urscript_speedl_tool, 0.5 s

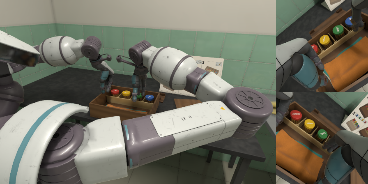R 9 402 800, -5 97 -23, 22 23 95, 119, tips 21 -14 152, 30 129 154, 6 130 155. L -172 401 859, -9 97 -22, -37 -23 -90, 8, tips 21 -38 153, 24 -79 155, 9 -54 93. Base. Camera 1334, 1 43 90, 100 -3 0

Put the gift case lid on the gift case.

speedl(in_tool([-0.090, 0.031, -0.012, -0.06, 0.05, 0.32]), a=5) # right
rq_move(66) # right
set_thumb([0.001, 0.042, 0.003]) # right
set_index([0.000, -0.031, 0.002]) # right
set_middle([0.000, -0.032, 0.000]) # right
speedl(in_tool([-0.052, 0.024, -0.007, 0.06, -0.03, 0.18]), a=5) # left
rq_move(186) # left
set_thumb([0.000, 0.035, 0.000]) # left
set_index([-0.003, -0.033, 0.001]) # left
set_middle([0.000, 0.000, 0.000]) # left
set_base([0.000, 0.000, 0.000])
